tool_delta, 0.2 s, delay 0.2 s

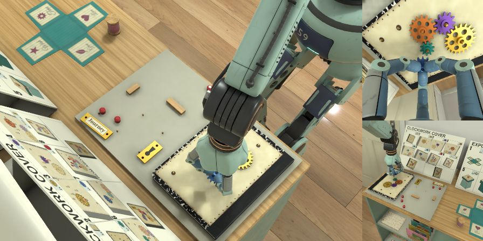R 97 856 388, -1 100 0, 96 1 -27, 8, tips 0 -12 132, 10 6 132, -11 7 132. Camera 1713, 3 86 51, 100 -3 0

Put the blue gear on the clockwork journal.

R495509504500500500492t500510493i486492489m515491488
